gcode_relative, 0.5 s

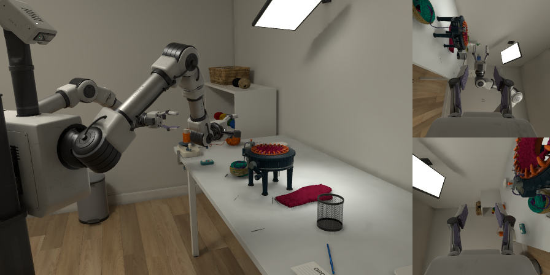R 721 -349 275, 99 -13 0, 0 0 -100, 58. L 716 -61 276, 10 -99 0, -1 0 100, 54. Camera -601 -991 582, 84 49 -24, 50 -87 -4

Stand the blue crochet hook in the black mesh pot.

T1 G91 G1 X-0.1 Y-0.5 Z45.7
T2 G91 G1 X0.5 Y-0.1 Z46.0
